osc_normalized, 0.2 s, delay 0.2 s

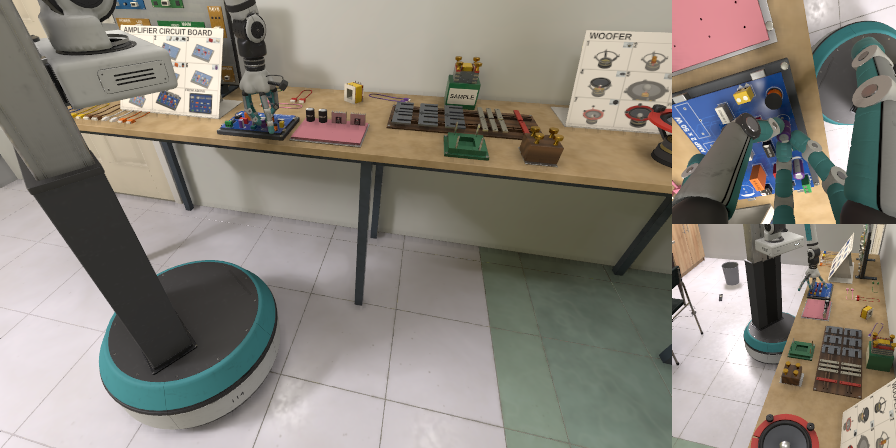R 432 32 837, 0 0 -100, -81 58 0, 12, tips 0 -13 147, 97 -31 141, 8 12 147, -9 12 147, -99 -32 140. Base. Camera -81 -889 1239, 52 58 -63, 74 -67 -1

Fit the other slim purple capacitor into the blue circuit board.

[-0.003, 0.001, -0.015, 0.000, 0.000, 0.000, 1.00, 0.000, 0.000, 0.000, 0.000, 0.000, 0.000, 0.000, 0.000, 0.000, 0.000, 0.000, 0.000, 0.000, 0.000, 0.000, 0.000, 0.000, 0.000]
